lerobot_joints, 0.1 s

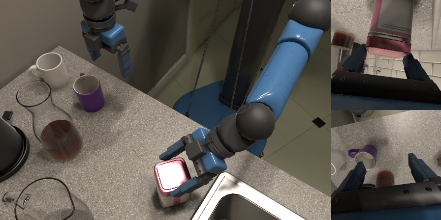R joints -7 36 80 0 -115 7, 621 -149 205, 0 0 -100, 0 100 0, 94. L joints 3 33 56 38 -54 -55, 753 136 121, 59 -47 -66, 63 78 0, 81. Torso joints 845. Camera 977 279 745, -47 -34 -81, -57 82 -1
{"right_j1.pos": -7.0, "right_j2.pos": 35.7, "right_j3.pos": 79.5, "right_j4.pos": 0.0, "right_j5.pos": -115.1, "right_j6.pos": 7.0, "right_grip.pos": 100, "left_j1.pos": 2.8, "left_j2.pos": 32.5, "left_j3.pos": 55.9, "left_j4.pos": 38.1, "left_j5.pos": -54.4, "left_j6.pos": -54.5, "left_grip.pos": 86, "t1.pos": 845.1}

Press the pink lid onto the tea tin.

{"right_j1.pos": -7.0, "right_j2.pos": 36.0, "right_j3.pos": 78.9, "right_j4.pos": 0.0, "right_j5.pos": -114.9, "right_j6.pos": 7.0, "right_grip.pos": 100, "left_j1.pos": 2.8, "left_j2.pos": 33.0, "left_j3.pos": 53.7, "left_j4.pos": 38.7, "left_j5.pos": -53.2, "left_j6.pos": -55.6, "left_grip.pos": 75, "t1.pos": 844.9}
